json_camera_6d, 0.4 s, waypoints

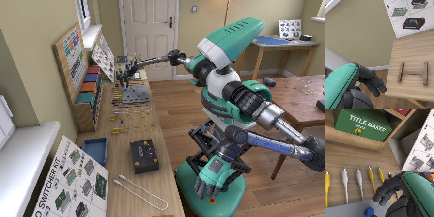R -321 -190 1687, -1 84 54, -87 -28 41, 21, tips 15 28 125, 23 65 125, 7 65 125, -10 40 66, -21 39 60. L 144 279 679, -2 85 53, 71 -37 60, 25, tips 15 -27 125, 24 -67 126, 6 -67 126, -10 -41 66, -21 -39 60. Base. Camera 805, 1 -84 -54
{"right": {"position": [-0.321, -0.190, 1.687], "rotation": [-0.494, 0.461, -0.737, -0.870, -0.275, 0.410], "gripper": 0.021, "thumb": [0.015, 0.028, 0.125], "index": [0.023, 0.065, 0.125], "middle": [0.007, 0.065, 0.125], "ring": [-0.010, 0.040, 0.066], "little": [-0.021, 0.039, 0.060]}, "left": {"position": [0.144, 0.279, 0.679], "rotation": [-0.704, -0.389, 0.594, 0.710, -0.365, 0.602], "gripper": 0.025, "thumb": [0.015, -0.027, 0.125], "index": [0.024, -0.067, 0.126], "middle": [0.006, -0.067, 0.126], "ring": [-0.010, -0.041, 0.066], "little": [-0.021, -0.039, 0.060]}, "base": [0.000, 0.000, 0.000]}

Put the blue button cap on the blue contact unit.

{"right": {"position": [-0.319, -0.167, 1.700], "rotation": [-0.498, 0.461, -0.735, -0.867, -0.276, 0.415], "gripper": 0.021, "thumb": [0.015, 0.028, 0.124], "index": [0.023, 0.065, 0.125], "middle": [0.007, 0.065, 0.125], "ring": [-0.010, 0.040, 0.066], "little": [-0.022, 0.039, 0.059]}, "left": {"position": [0.144, 0.279, 0.679], "rotation": [-0.704, -0.389, 0.594, 0.710, -0.365, 0.602], "gripper": 0.025, "thumb": [0.014, -0.027, 0.124], "index": [0.024, -0.067, 0.126], "middle": [0.006, -0.067, 0.126], "ring": [-0.010, -0.041, 0.065], "little": [-0.021, -0.039, 0.060]}, "base": [0.000, 0.000, 0.000]}
